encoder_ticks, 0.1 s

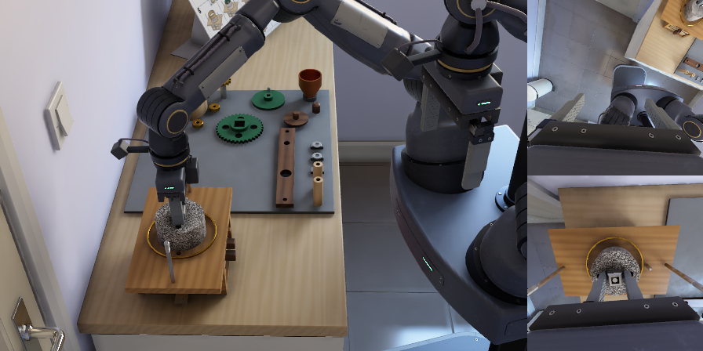R joints 2 53 21 68 -39 70 42, 589 -140 150, 0 0 -100, -23 -97 0, 32. L joints -23 -11 7 87 -17 112 24, 268 220 493, 0 0 -100, 0 -100 0, 110. Torso joints 583. Base. Camera 653 864 1070, -17 -74 -65, -97 25 -4
2070,2653,2284,2827,1606,2845,2526,32,1791,1926,2129,3043,1850,3326,2322,110,583,0,0,2048

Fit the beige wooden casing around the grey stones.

2067,2645,2286,2822,1610,2857,2522,39,1791,1926,2129,3043,1850,3326,2322,110,583,0,0,2048
